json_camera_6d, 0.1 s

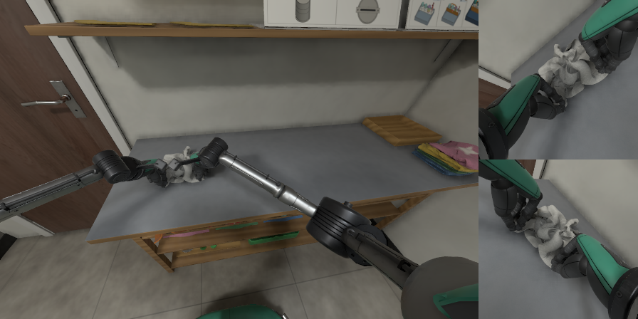R -155 65 612, -12 74 66, -50 -62 61, 0, tips 15 39 125, 21 48 125, 4 53 125, -13 47 122, -27 49 110. L -279 84 588, 7 72 69, 6 69 -72, 3, tips 15 -37 125, 21 -47 125, 4 -63 125, -12 -48 122, -28 -49 110. Base. Head -9 34. Camera 1281, 2 -74 -68
{"right": {"position": [-0.155, 0.065, 0.612], "rotation": [-0.859, 0.256, -0.444, -0.499, -0.616, 0.610], "gripper": 0.000, "thumb": [0.015, 0.039, 0.125], "index": [0.021, 0.048, 0.125], "middle": [0.004, 0.053, 0.125], "ring": [-0.013, 0.047, 0.122], "little": [-0.027, 0.049, 0.110]}, "left": {"position": [-0.279, 0.084, 0.588], "rotation": [0.996, -0.093, -0.006, 0.060, 0.689, -0.722], "gripper": 0.003, "thumb": [0.015, -0.037, 0.125], "index": [0.021, -0.047, 0.125], "middle": [0.004, -0.063, 0.125], "ring": [-0.012, -0.048, 0.122], "little": [-0.028, -0.049, 0.110]}, "base": [0.000, 0.000, 0.000], "head": [-0.151, 0.600]}

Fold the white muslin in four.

{"right": {"position": [-0.155, 0.069, 0.614], "rotation": [-0.860, 0.255, -0.443, -0.498, -0.611, 0.615], "gripper": 0.000, "thumb": [0.015, 0.047, 0.124], "index": [0.021, 0.047, 0.124], "middle": [0.004, 0.048, 0.125], "ring": [-0.013, 0.047, 0.122], "little": [-0.027, 0.050, 0.110]}, "left": {"position": [-0.279, 0.086, 0.591], "rotation": [0.996, -0.093, -0.005, 0.061, 0.687, -0.724], "gripper": 0.000, "thumb": [0.015, -0.046, 0.124], "index": [0.021, -0.046, 0.124], "middle": [0.004, -0.063, 0.125], "ring": [-0.012, -0.047, 0.122], "little": [-0.028, -0.050, 0.110]}, "base": [0.000, 0.000, 0.000], "head": [-0.154, 0.600]}
